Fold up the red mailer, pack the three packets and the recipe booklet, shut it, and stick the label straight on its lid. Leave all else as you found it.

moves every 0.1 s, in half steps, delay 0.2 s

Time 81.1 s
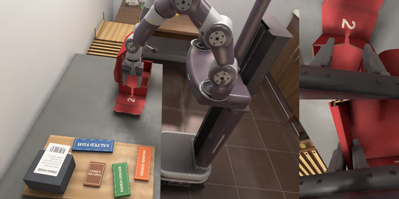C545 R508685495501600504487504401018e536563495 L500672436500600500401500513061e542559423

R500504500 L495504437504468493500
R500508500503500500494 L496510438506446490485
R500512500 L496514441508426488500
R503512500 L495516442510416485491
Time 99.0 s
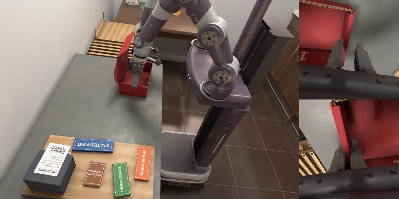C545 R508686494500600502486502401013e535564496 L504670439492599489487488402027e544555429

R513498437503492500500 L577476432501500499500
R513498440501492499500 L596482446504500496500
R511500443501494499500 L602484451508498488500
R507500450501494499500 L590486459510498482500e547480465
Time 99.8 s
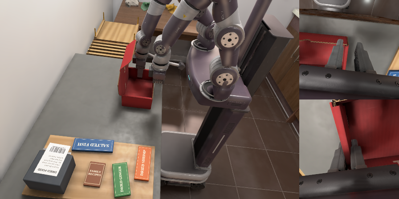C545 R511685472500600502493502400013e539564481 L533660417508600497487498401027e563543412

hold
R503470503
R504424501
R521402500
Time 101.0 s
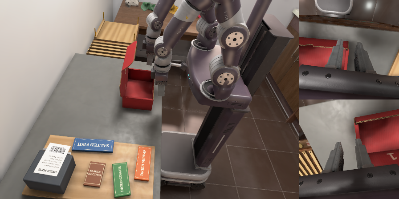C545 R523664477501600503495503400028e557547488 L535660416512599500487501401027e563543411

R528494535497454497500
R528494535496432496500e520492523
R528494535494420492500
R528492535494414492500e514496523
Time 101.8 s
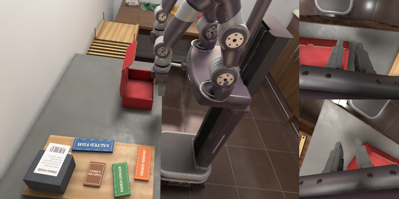C545 R534661493506600498567495426028e565543498 L535660416512599500487501401027e564543411

R520496526495414493500
R512498516497434495500
hold
R503498500500494500500
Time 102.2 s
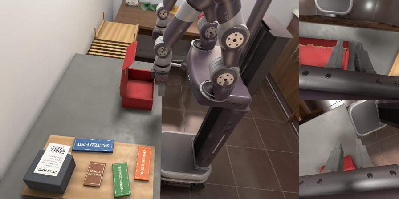C545 R539660499511599499598489481028e566542501 L535660416512599500487501401027e564543411

R501498499
hold
hold
hold
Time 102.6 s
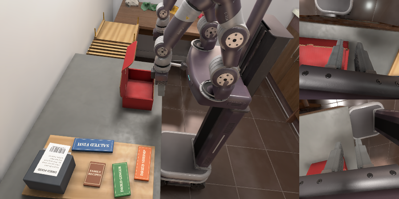C545 R539660500512599500599488495028e566542501 L535660416512599500487501401027e564543411

R506498502 L503498500
hold
hold
L503500500
hold
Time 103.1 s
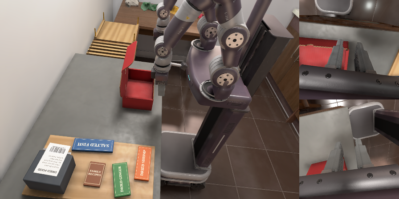C545 R540660500512599500599488494028e567542501 L535660416512599500487501401027e564543411

hold
B500508500
B499523499
B498538499
B497548499
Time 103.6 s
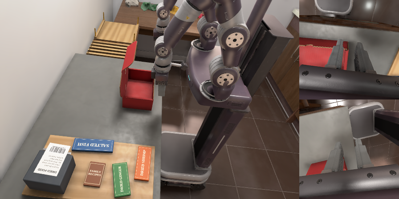C545 R539660499512599499599488494028e567542500 L535660415512599499487501401027e564543410

B497551499
B497548499
B498537499
B499520499
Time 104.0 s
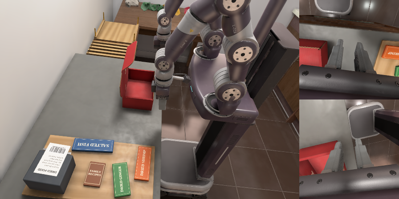C545 R540660477512599500599488494028e567542481 L535660392512599500487502401027e564543391

hold
hold
hold
hold
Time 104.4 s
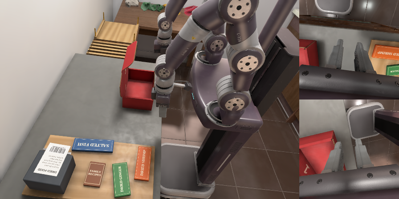C545 R540660470512599500599488494028e567542471 L535660386512599500486501401027e564543381

L502500491
R502498494
hold
hold
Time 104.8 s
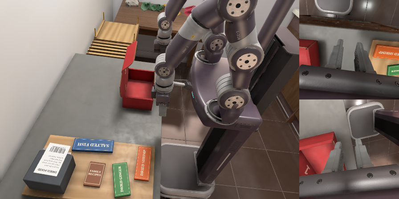C545 R540660470512599500599488494028e567542472 L535660386512599500486501401027e564543382

L461500487499498504500
L420504469499494507500
L404506460501492508500
L403504459499492510503
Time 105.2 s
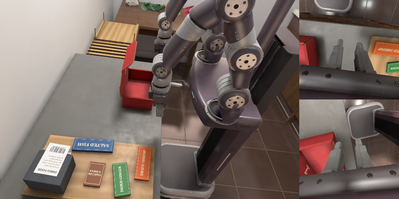C545 R540660471512599499599488494028e567542471 L529660384510599499487501401027e562544381

L404504460499492510500
L404502460498492511516
L404502460498494511500
L403504462498494511513
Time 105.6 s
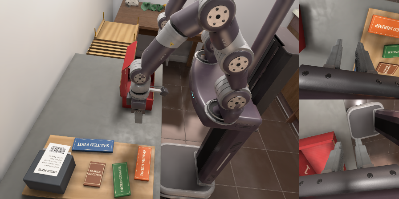C545 R540660471512599500599488494028e567542472 L508661375505600500493501400042e551549377

L403504462498492511500
L404504460498492511514
L404504460499494510500
L407510463501496508508
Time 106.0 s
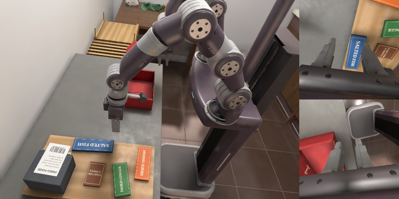C545 R540660471512599500599488494028e567542472 L487662367498600499499499400069e541556373

L424534468
L446554476499498504500
L471540488
L490514496
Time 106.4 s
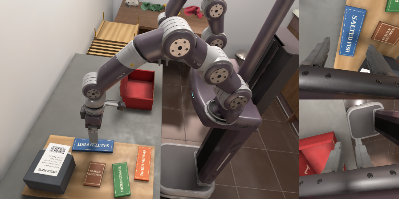C545 R540660471512599500599488494028e567542472 L470668360495600499501500400078e530567368

hold
hold
hold
hold
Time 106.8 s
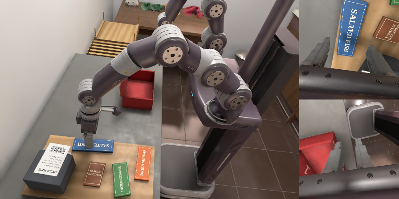C545 R540660471512599500599488494028e567542472 L467672358493600499502499400078e526572367

L501526501500500494500
L503554503501500490500
L503566503502500491500
L500562503502500494500
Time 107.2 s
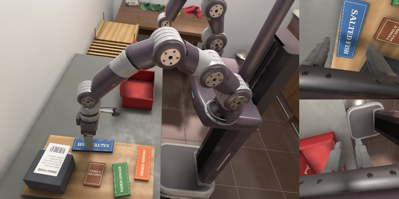C545 R540660471512599500599488494028e567542472 L467676359496600499501499400078e525574367

L501544501
L504526501500502500497
L503512500499500501496
L501506501
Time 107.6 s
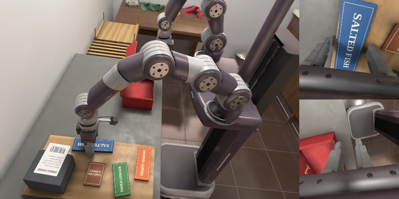C545 R540660470512599500599488494028e567542472 L467687359500600500501500400078e519584367

L501502501500500500497
hold
L500498500500500500497
hold
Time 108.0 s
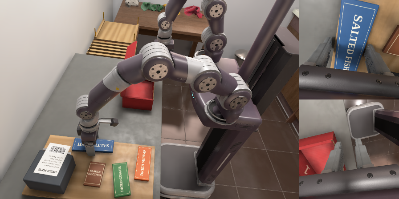C545 R540660471512599500599488494028e567542472 L467689359500600500501500400071e519586367

L501496501500500500497
hold
L503498500500500500497
hold
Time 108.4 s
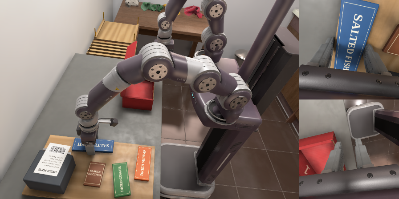C545 R540660471512599500599488494028e567542472 L467689359501600500501500400065e519586367

L503498500499500501497
hold
L501498501500500500497
L501498501
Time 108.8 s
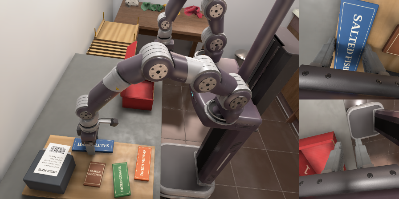C545 R540660471512599500599488494028e567542472 L467689359500600500501500400059e519586367

L501498501500500500497
hold
hold
hold
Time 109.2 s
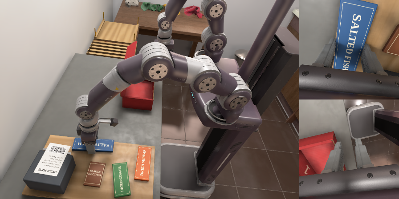C545 R540660471512599500599488494028e567542472 L467689359500600500501500400054e519586367

hold
L503486500
L503472500
L501450501499500504500
L501432501499500507500
L503424500499500510500
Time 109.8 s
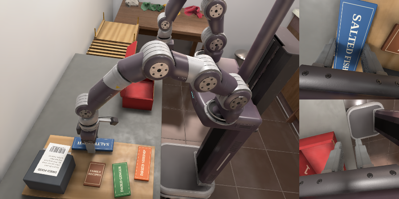C545 R540660471512599500599488494028e567542472 L467687359500600500501500400054e520584367

L506424502501502508500
L524426516499508504500
L547432531499516501500
L570456548499530499500
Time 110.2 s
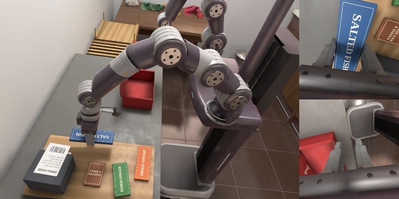C545 R540660471512599500599488494028e567542472 L467671359493600499501499400054e526572368

L584484559497542497500
L592500562497548497500
L593504564499550499500
L593502564499550499500
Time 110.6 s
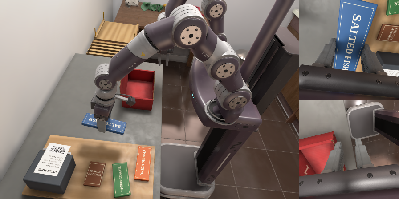C545 R540660471512599500599488494028e567542472 L480662368492600499480497402054e537559373

L594502562497550497500
L594502562497550497500
L592502565499550499500
L581504574499550499500
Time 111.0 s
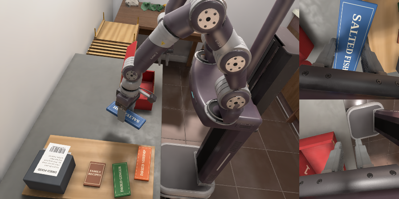C545 R540660471512599500599488494028e567542472 L500663382492600499446495416054e548551380

L565504584497550497500
L540504597497550497500
L519504605499550499500
L508506609499550499500
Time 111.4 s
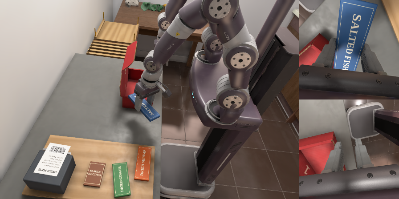C545 R540660471512599500599488494028e567542471 L516663398492600499420493441054e557547388

L504506610499550499500
L504504610499550499500
L504504610499548499500
L504504610500540500500
